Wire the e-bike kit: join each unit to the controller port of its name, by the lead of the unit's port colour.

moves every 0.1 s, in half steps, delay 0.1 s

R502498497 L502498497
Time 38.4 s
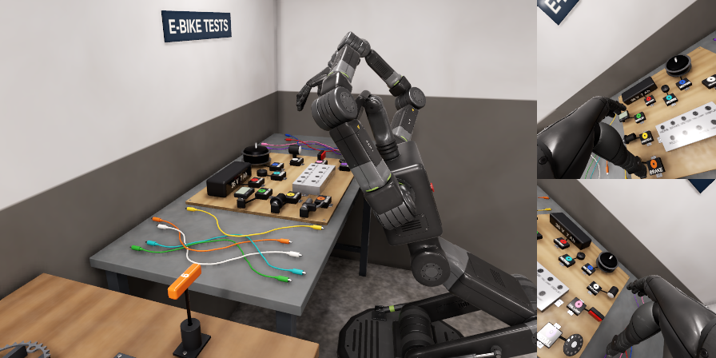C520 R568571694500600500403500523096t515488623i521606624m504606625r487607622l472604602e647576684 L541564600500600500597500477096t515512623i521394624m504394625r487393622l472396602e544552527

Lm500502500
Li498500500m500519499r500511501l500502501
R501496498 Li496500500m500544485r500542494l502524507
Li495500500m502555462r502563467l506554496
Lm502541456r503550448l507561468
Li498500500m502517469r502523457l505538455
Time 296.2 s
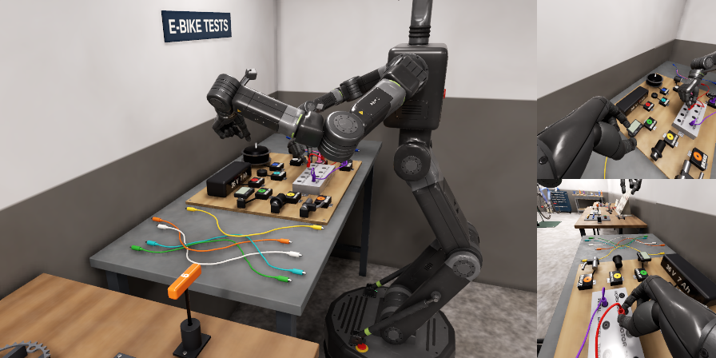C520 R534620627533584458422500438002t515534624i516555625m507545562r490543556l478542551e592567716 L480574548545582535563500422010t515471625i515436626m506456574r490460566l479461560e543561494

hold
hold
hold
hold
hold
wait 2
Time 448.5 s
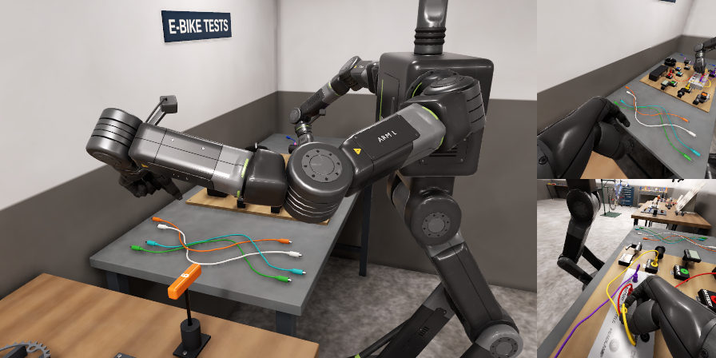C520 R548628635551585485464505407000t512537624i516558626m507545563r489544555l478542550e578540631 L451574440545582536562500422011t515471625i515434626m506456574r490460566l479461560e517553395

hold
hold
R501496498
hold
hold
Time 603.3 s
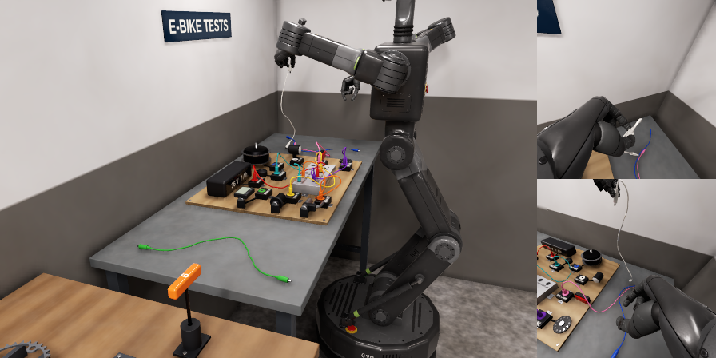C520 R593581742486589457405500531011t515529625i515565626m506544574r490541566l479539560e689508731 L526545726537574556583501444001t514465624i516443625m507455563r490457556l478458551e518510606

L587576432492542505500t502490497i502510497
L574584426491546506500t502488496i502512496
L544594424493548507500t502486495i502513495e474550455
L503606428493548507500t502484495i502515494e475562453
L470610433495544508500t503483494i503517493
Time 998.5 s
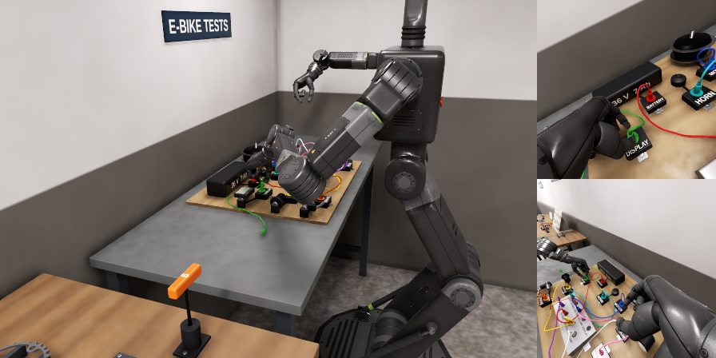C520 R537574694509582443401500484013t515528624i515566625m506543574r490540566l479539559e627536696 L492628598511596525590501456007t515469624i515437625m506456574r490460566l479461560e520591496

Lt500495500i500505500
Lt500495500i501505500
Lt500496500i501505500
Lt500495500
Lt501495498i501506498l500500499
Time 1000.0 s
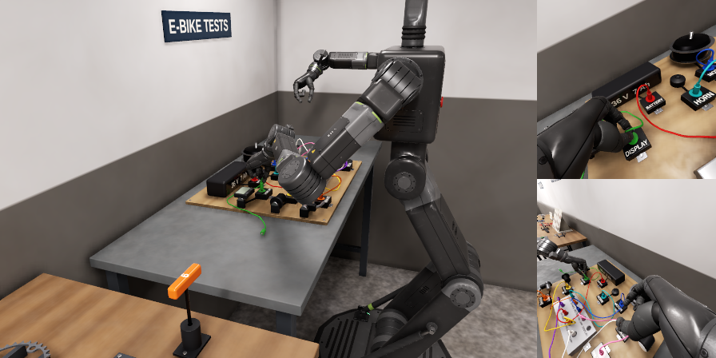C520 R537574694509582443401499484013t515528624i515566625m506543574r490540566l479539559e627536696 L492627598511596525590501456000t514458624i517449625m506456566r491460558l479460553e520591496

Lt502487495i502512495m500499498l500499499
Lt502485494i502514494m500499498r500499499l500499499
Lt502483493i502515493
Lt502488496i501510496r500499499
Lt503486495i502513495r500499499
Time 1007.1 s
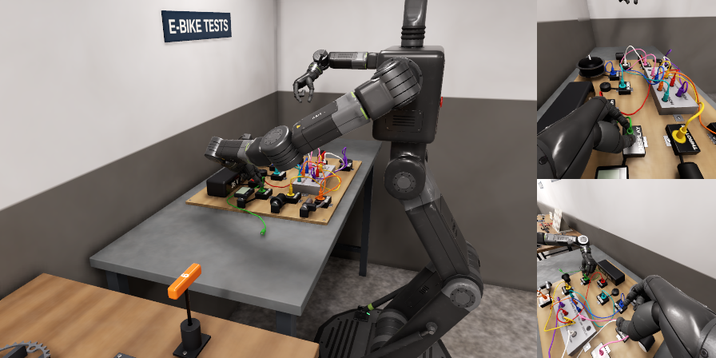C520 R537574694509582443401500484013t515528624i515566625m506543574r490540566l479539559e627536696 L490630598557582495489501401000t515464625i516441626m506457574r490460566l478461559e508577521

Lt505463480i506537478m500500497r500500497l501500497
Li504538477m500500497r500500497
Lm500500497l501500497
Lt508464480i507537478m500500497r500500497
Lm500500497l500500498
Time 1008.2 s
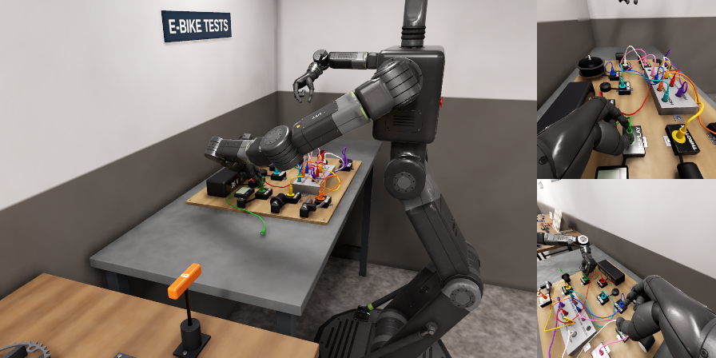C520 R537574694509582443401500484013t515528624i515566625m506543574r490540566l479539559e627536696 L490630598557582495489501401000t514462624i516442626m507456563r491459557l479460552e508577521

L500506496
L502510494
L500512493t508464481m500499500r500499499l500499499
L500516493
L501518491
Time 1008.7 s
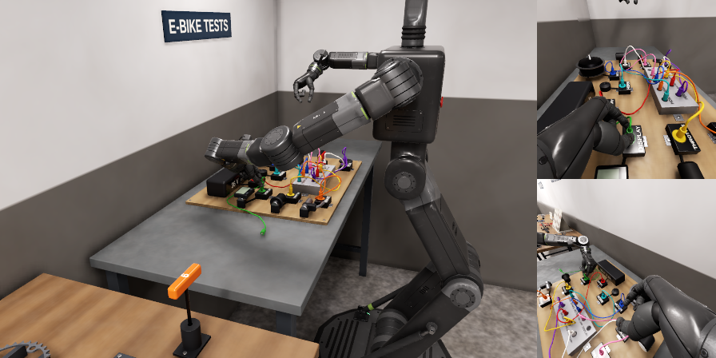C520 R537574694509582443401499484013t515528624i515566625m506543574r490540566l479539559e627536696 L490631598557582495489502401000t516462624i516442626m507455563r490458556l478458551e508577522

hold
hold
hold
Lt507456472i510544469r500499500
L501514491t507455470i510545467
L501518491t507455470i511546466
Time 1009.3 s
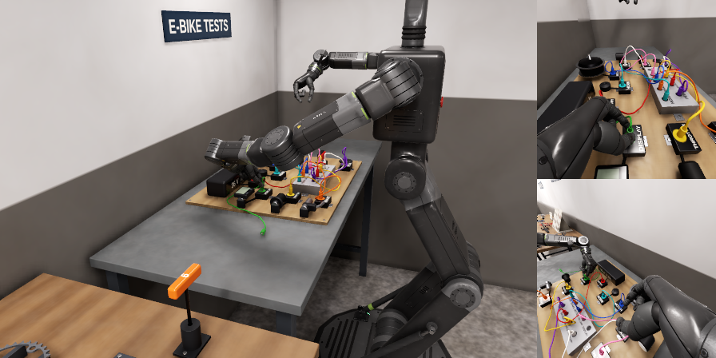C520 R537574694509582443401499484013t515528624i515566625m506543574r490540566l479539559e627536696 L490631598557582496489502401000t517461624i516441625m507455563r490457556l478458551e509577522

L502522489t507458472
L502524489t505462476i512552464
L504526491t502468479i513555462
L504526491t499473482i514559461
L504522491t494480487
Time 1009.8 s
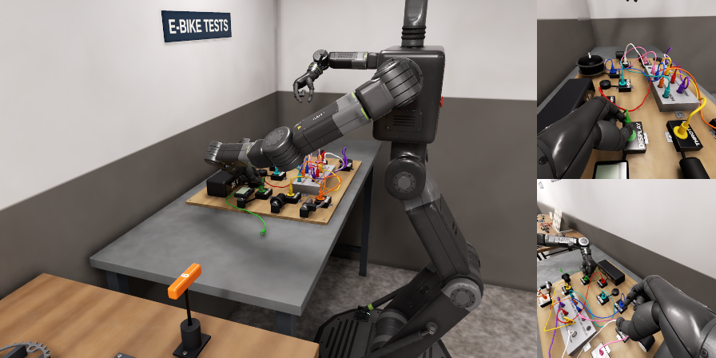C520 R537574694509582443401500484013t515528624i515566625m506543574r490540566l479539559e627536696 L490634597557582496489502401000t528443616i514430626m507455563r490457556l478458550e509578523

Lt490483489
Lt489483490i513558464
Lt488484490
hold
Lt486484490i513558463
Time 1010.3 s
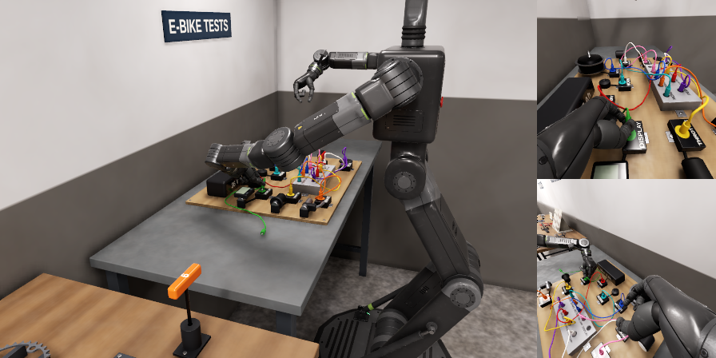C520 R537574694509582443401499484013t515528624i515566625m506543574r490540566l479539559e627536696 L490635598557582496489503401000t529443616i514431626m507455563r490457556l478458550e509578523

Lt485485490i512558462
hold
hold
L501510487
L502508489
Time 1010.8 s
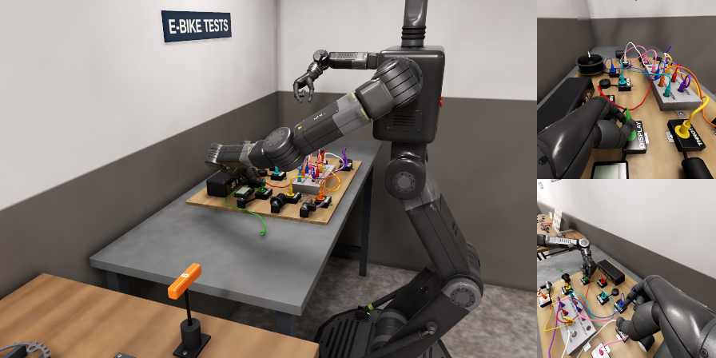C520 R537574694509582443401499484013t515528624i515566625m506543574r490540566l479539559e627536696 L490635598557582496489503401000t529443616i514431626m507455563r490457556l478458550e509578523

L502504489t484484489i511559461
hold
Li512560458
hold
hold
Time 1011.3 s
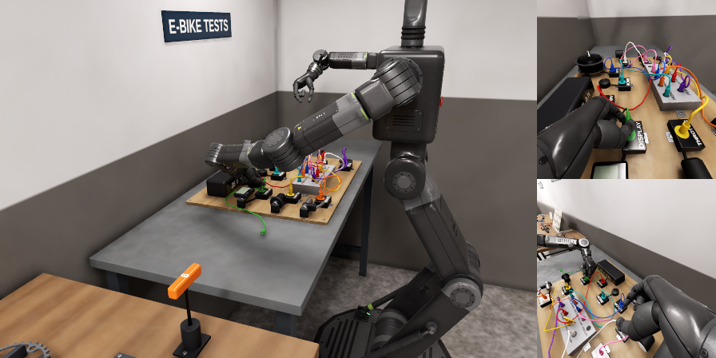C520 R537574694509582443401500484013t515528624i515566625m506543574r490540566l479539559e627536696 L490635598557582496489502401000t528443616i514431626m507455563r490457556l478458550e509578523

hold
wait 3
Li512560460
Li511560461
Lt482489493i510556468
Lt481493496i509553473
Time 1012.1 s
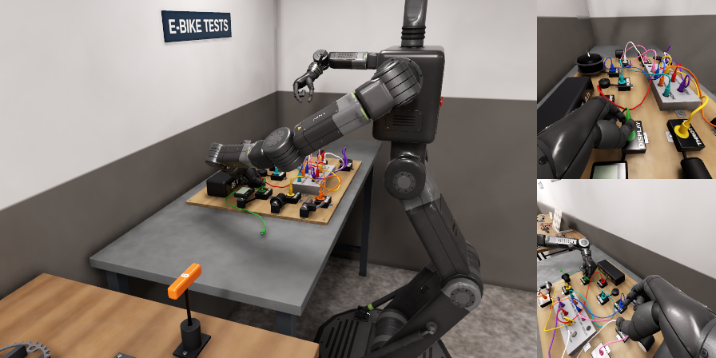C520 R537574694509582443401500484013t515528624i515566625m506543574r490540566l479539559e627536696 L490635598557582496489502401000t529442616i514430626m507455563r490457556l478458550e509578523

L499502490t481496498i509550476
L501500491t480497498i508548477
L498500492t481496497i508546478
L498500492t481495497i508545479
Li507543477
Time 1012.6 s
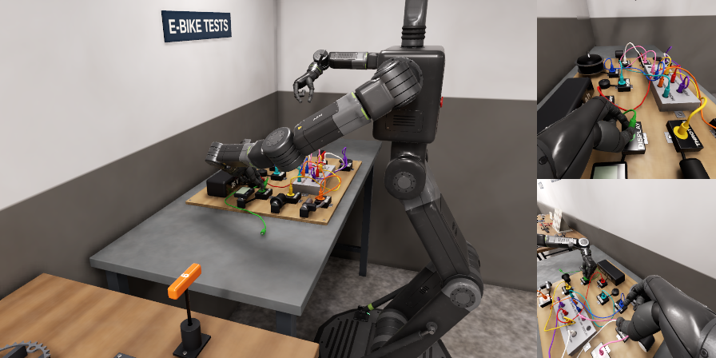C520 R537574694509582443401500484013t515528624i515566625m506543574r490540566l479539559e627536696 L490635597557582495489501401000t510456622i518450622m507455563r490457556l478458550e509578522

L503496499t508478490i504520490
Lt509512506i495474514m499502511r500503510l501503509
Lt508511507i495475516
Li496481511
Lt506507504i497488506
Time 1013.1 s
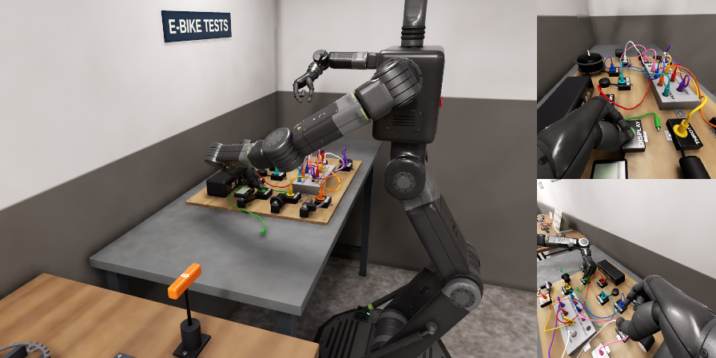C520 R537574694509582443401500484013t515528624i515566625m506543574r490540566l479539559e627536696 L490635597557582495489501401000t508449621i519460621m506457573r490460566l479461559e509578522

Lt507499500i499496502m501500500r500500499l500500499
L499494497t508496499i500499500
L501478498500496504500t508504501i499492502
L502462497501490510500t507515503i497482505m500500501r500500501l500500501
L505448496500484514500t507521504i496476506m499500502
L510446495500478519500t506520504i497476506
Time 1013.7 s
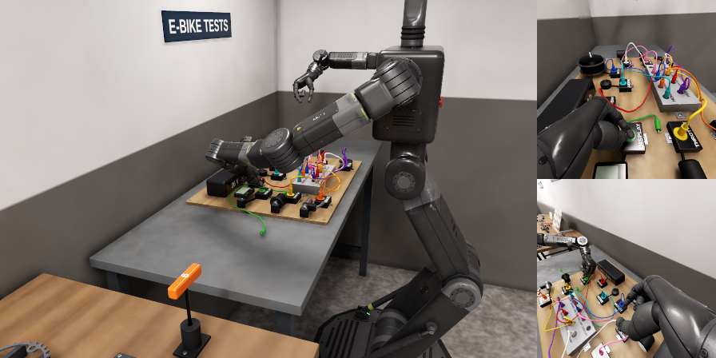C520 R537574694509582443401500484013t515528624i515566625m506543574r490540566l479539559e627536696 L490630597554584497493501400000t508451620i519459619m507456573r490460565l478461559e508578514

L520454499498466525500t506517504i498480505m500500501
L531472501497456531500t502506501
L538484503494452534500
L540490504494450534500i499499500
L541494507491450532500t501500500i499500500
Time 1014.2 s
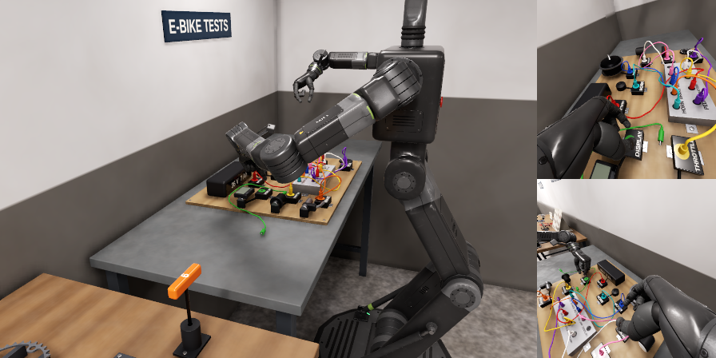C520 R537574694509582443401499484013t515528624i515566625m506543574r490540566l479539559e627536696 L495623598531595507525499403009t514470624i516436625m506456575r490460566l478461559e509577495

L540496509487450532500
L536498511483450530500
L534498510481448530500
L532500509479448529500
L533502507475448527500
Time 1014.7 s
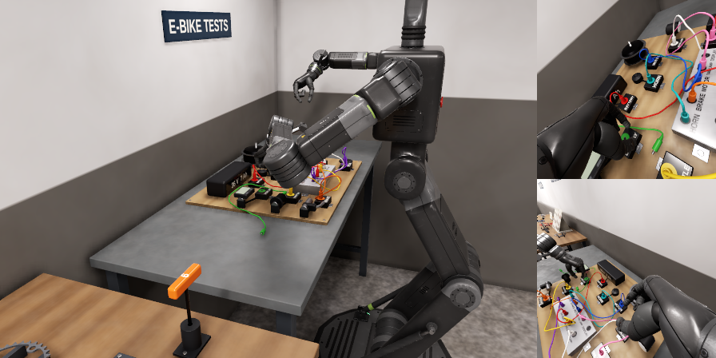C520 R537574694509582443401500484013t515528624i515566625m506543574r490540566l479539559e627536696 L503623600504600502562499422009t515470624i516436625m506456575r490460566l478461559e512583502

L532510506475446524500
L531516501475448520500
L528522497476452515500e525520587
L523522494478458512500
L518520495482466510500
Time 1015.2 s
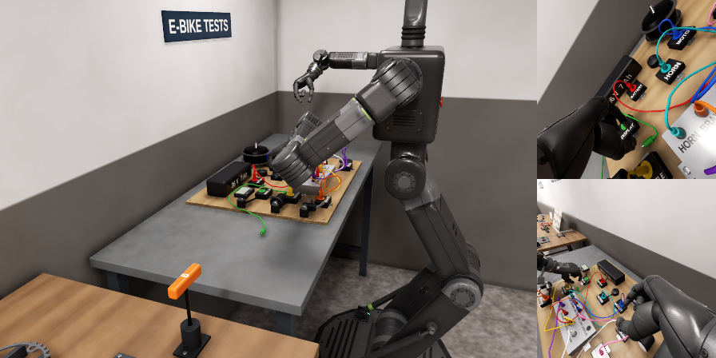C520 R537574694509582443401500484013t515528624i515566625m506543574r490540566l479539559e627536696 L509626600490598481589500454009t515470624i516436625m506456574r490460566l478461559e517589522

L513516494487474506500
L508508495492486502500
hold
hold
hold
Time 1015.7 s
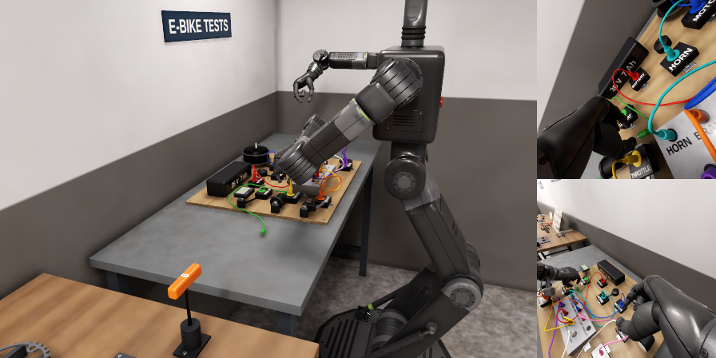C520 R537574694509582443401500484013t515528624i515566625m506543574r490540566l479539559e627536696 L512629599491596472595500468009t515470624i516436625m506456574r490460566l478461559e520590528

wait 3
L501518498502500501500
L501536498
L502550497502498504500
L501546498
L503538499
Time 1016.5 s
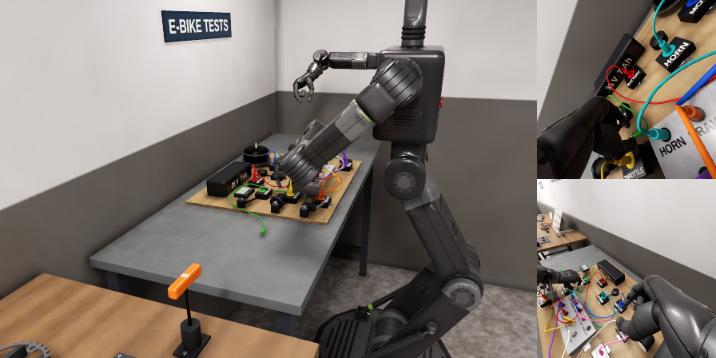C520 R537574694509582443401500484013t515528624i515566625m506543574r490540566l479539559e627536696 L511636600489596473595502469008t515469624i516436625m506456574r490460566l478461559e522593527

L503526499
L504512498t500504501
L502502497502500501500
L500502496t500504501
hold
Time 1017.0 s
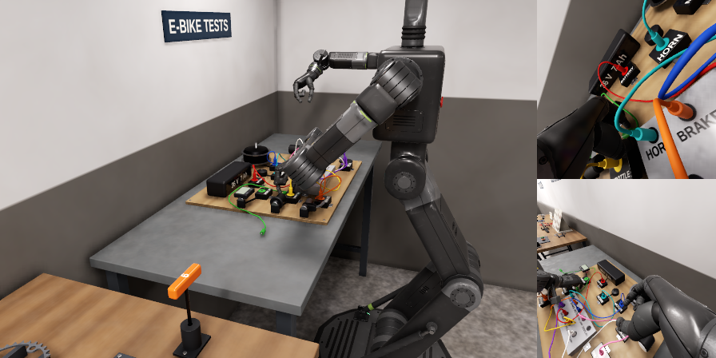C520 R537574694509582443401499484013t515528624i515566625m506543574r490540566l479539559e627536696 L512640600489596473595503469006t515468624i515436625m506456574r490460566l478461559e524594527

hold
Lt500498501i500505500
L500500496
Lt500496500i500505500
Lt501495500i501505500
Lt500494500i500502500
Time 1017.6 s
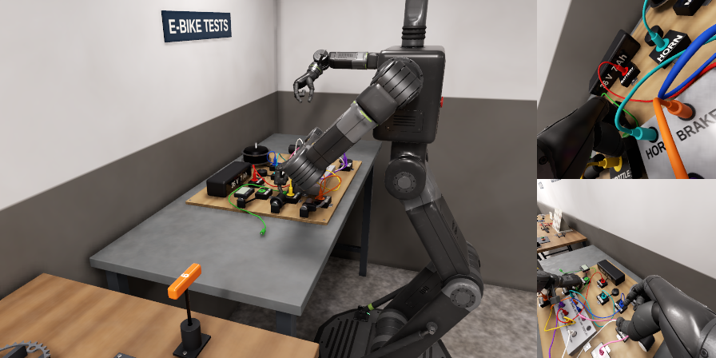C520 R537574694509582443401499484013t515528624i515566625m506543574r490540566l479539559e627536696 L512640600489596473595502469002t514466625i516441626m506456574r490460566l478461559e524594527

Lt501494498i501506498
Lt502483493i503517493m500500497r500499498l501499498
Lt504473487i505527486r500500497
Lt505470486i506529485m500500497r500500497l501499497
Lm500500497r500500497
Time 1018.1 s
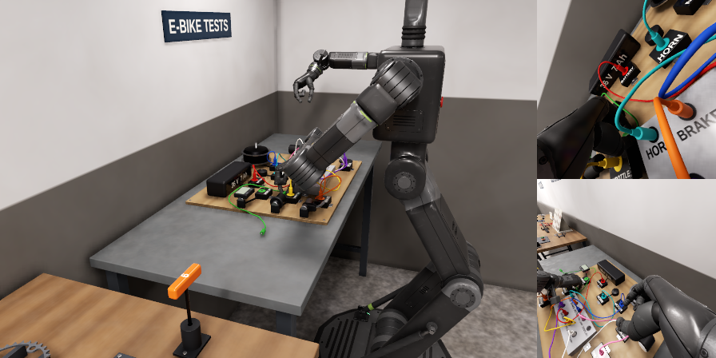C520 R537574694509582443401500484013t515528624i515566625m506543574r490540566l479539559e627536696 L512640600489596473595503469000t514464624i517444625m506456572r490460563l479460557e524594527

Lm500500497r500500497l500500498
Lm500500497r500500497l500500498
Lm500500497r500500497l500500498
hold
Lm500500497r500499497l500499498
hold
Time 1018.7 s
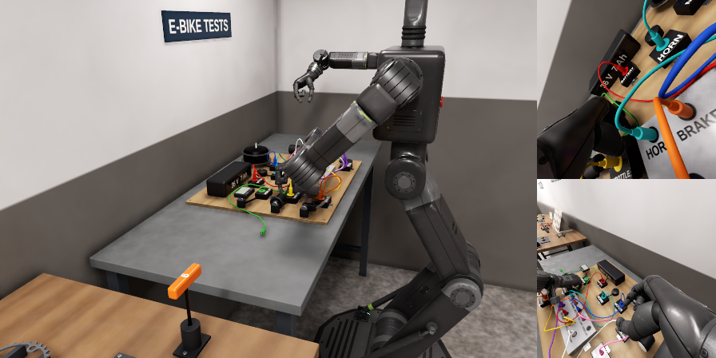C520 R537574694509582443401499484013t515528624i515566625m506543574r490540566l479539559e627536696 L512640600489596473595503469000t514464624i516444625m507456566r490459558l479459553e524594527

Lm500500497l500499498
hold
Lm500499498r499499499l500499499
L499498497
L498486496501500498500e492492502
L497470498503500499500e486486500
L494448498506500499500
L491432496507502497500
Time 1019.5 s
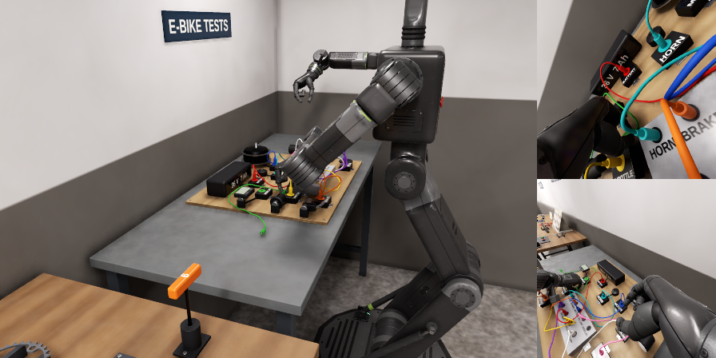C520 R537574694509582443401500484013t515528624i515566625m506543574r490540566l479539559e627536696 L511637600489596474595502469000t514464624i516444625m507455563r490458556l478458551e521592526

L479422489508508495500
L466422478508512495500
L453426465507516497500
L446434458505520496500e459460438
L444440454505524496500e461456427
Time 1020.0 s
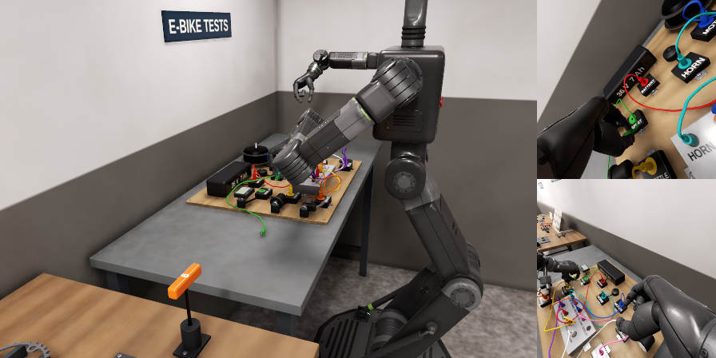C520 R537574694509582443401500484013t515528624i515566625m506543574r490540566l479539559e627536696 L504620596490598481592502461000t514464624i516444625m507455563r490458556l478458551e513585517

L442446450503526495500
L441454443503528495500
L441464436502528497500
L443474430501528498500
L442484427501530498500
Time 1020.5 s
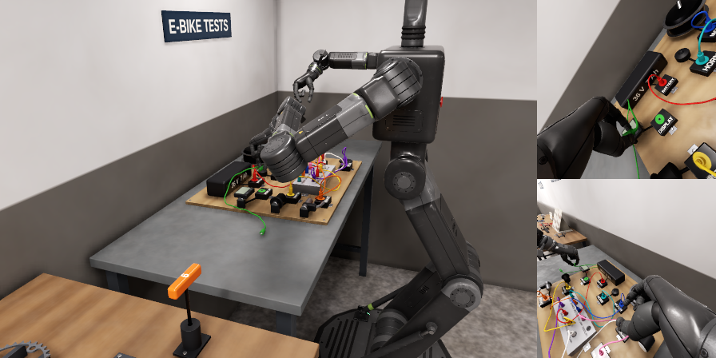C520 R537574694509582443401500484013t515528624i515566625m506543574r490540566l479539559e627536696 L488608582489598486579500439000t514464624i516444625m507455563r490458556l478458551e508575495

L443492425501530498500
L444494424500530500500
L445498422502532501500e520458410
L448502421501534503500e524458415
L452510419499534502500e526460422
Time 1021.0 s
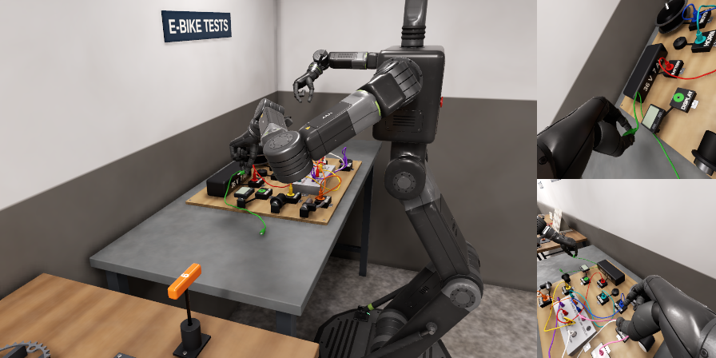C520 R537574694509582443401500484013t515528624i515566625m506543574r490540566l479539559e627536696 L476608566486598489563500422000t514464624i516444625m507455563r490458556l478458551e512566472

L457518420498536503500e529466433
L461528420498536503500
L464534420498538506500
L470540421498538506500
L471542419498540506500
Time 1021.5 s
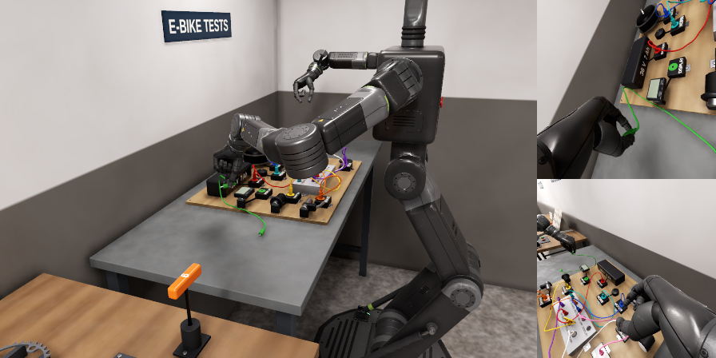C520 R537574694509582443401499484013t515528624i515566625m506543574r490540566l479539559e627536696 L465614547480598492537500407000t514464624i516444625m507455563r490458556l478458551e519559458

L472542422498540506500
L470544421500538507500
L471548427500538507500
L474554429500538507500
L476562437501536506500
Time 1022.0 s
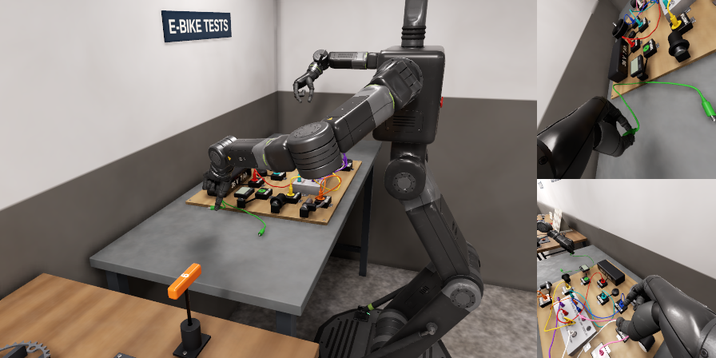C520 R537574694509582443401500484013t515528624i515566625m506543574r490540566l479539559e627536696 L458625529474596499506500400000t514464624i516444625m507455563r490458556l478458551e524559454

L479568444504534505500
L483566453503528502500
L486560462503524502500
L491544477501514503500
L498530489
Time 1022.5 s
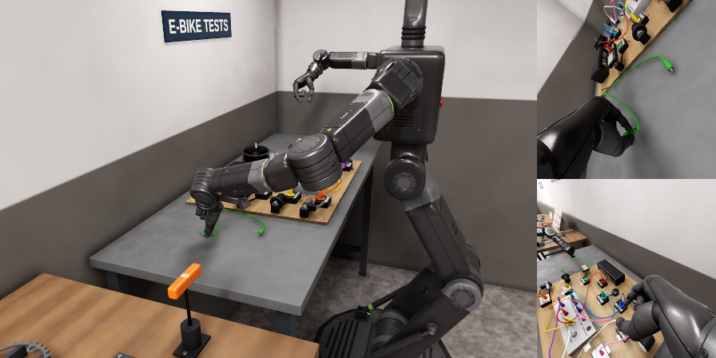C520 R537574693509582443401500484013t515528624i515566625m506543574r490540566l479539559e627536696 L453640518472596508482503402000t514464624i516444625m507455563r490458556l478458551e523568459

L499514497
Lt506471486i505527486r500499499
hold
hold
hold
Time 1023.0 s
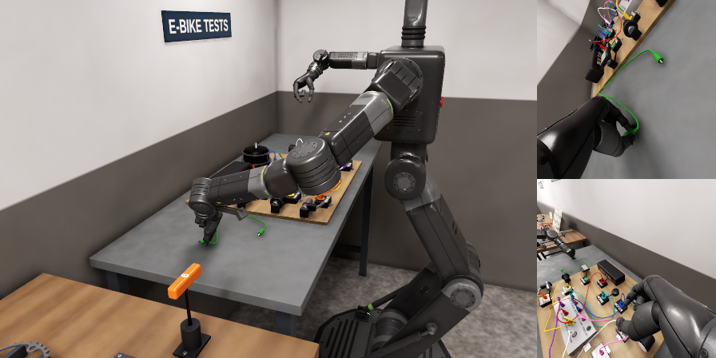C520 R537574694509582443401500484013t515528624i515566625m506543574r490540566l479539559e627536696 L453643517471596508481502402000t515463624i517443625m507455563r490457556l478458551e523569460

hold
Lt504478491i503522490
Lt502492498i501508498
Lt500501500i500499500
Lt500501500
Lt500501499i500499499
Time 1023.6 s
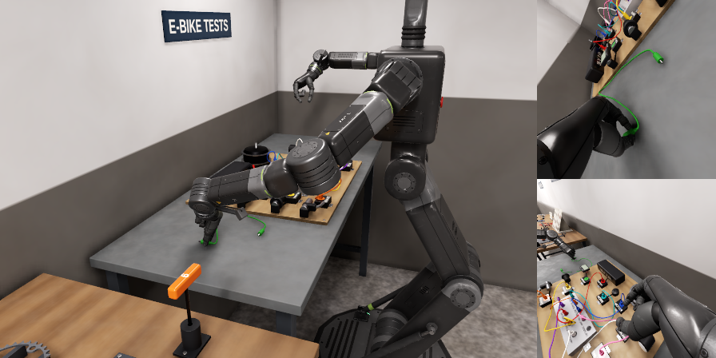C520 R537574694509582443401500484013t515528624i515566625m506543574r490540566l479539559e627536696 L453643517472596508481502402002t515466624i517441626m507455563r490457556l478458551e523569460

Lt501502500i500498500
Lt500505500i499495500m500500502r500501501l500501501
Lt500506500i498493500m500499504r500501502l500500503
Lt500504500i498493500m500501506r500500505l500501504
Li499498500m500501503r500501504l501503504
